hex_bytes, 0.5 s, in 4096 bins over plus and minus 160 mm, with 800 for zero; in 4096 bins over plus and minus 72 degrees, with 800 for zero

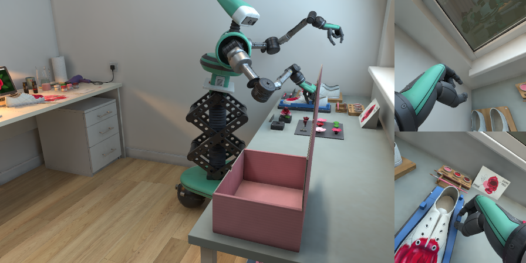R 650 468 1801, 12 98 17, 90 -4 -43, 3, tips 15 34 124, 16 59 125, 7 45 63, -10 43 56, -22 42 50. L 859 154 2027, 35 94 -3, -93 35 11, 13, tips 15 -27 124, 15 -67 125, 6 -43 74, -10 -40 66, -21 -39 60. Base. Camera 519, -1 34 94, 100 2 0

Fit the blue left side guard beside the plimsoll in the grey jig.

7F381186D80B807807FFF800800800800800800800800800800800800800800800800800800800800800DB7800800800800800800800800800800800800800800800800800800
